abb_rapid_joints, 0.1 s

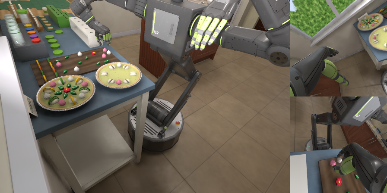R joints 117 73 -118 115 135 -86 -93, 298 -270 920, -2 2 -100, -64 77 3, 20, tips 15 22 125, 16 71 126, 6 43 74, -9 40 66, -21 39 59. L joints 113 76 -51 127 104 -112 53, 296 307 1146, 0 0 -100, -100 0 0, 96, tips 15 12 123, 21 -106 124, 4 -106 125, -13 -107 122, -28 -104 102. Torso joints 336. Base. Camera 809 503 1339, -57 -47 -68, -69 72 8
T_ROB_R: MoveAbsJ [117.2,72.8,-118.1,114.9,135.0,-85.9,-92.9], vmax, fine, tool0;
T_ROB_R: g_MoveTo 20.2;
T_ROB_R: Set_thumb [15.4,22.2,124.7];
T_ROB_R: Set_index [15.6,71.3,125.6];
T_ROB_R: Set_middle [6.2,43.4,74.5];
T_ROB_R: Set_ring [-9.5,40.1,65.9];
T_ROB_R: Set_little [-21.4,39.1,59.4];
T_ROB_L: MoveAbsJ [113.4,76.2,-51.0,127.2,103.6,-112.3,52.6], vmax, fine, tool0;
T_ROB_L: g_MoveTo 96.0;
T_ROB_L: Set_thumb [15.1,12.0,123.1];
T_ROB_L: Set_index [21.1,-105.7,124.2];
T_ROB_L: Set_middle [4.0,-106.2,125.3];
T_ROB_L: Set_ring [-12.5,-106.9,121.5];
T_ROB_L: Set_little [-28.1,-104.4,102.2];
Set_torso [336.1];
Set_base [0.0,0.0,0.0];

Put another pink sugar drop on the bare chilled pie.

T_ROB_R: MoveAbsJ [117.1,72.8,-118.1,114.9,135.0,-86.0,-93.1], vmax, fine, tool0;
T_ROB_R: g_MoveTo 20.5;
T_ROB_R: Set_thumb [15.2,22.5,124.3];
T_ROB_R: Set_index [15.5,71.2,125.6];
T_ROB_R: Set_middle [6.1,43.6,74.3];
T_ROB_R: Set_little [-21.6,39.6,60.0];
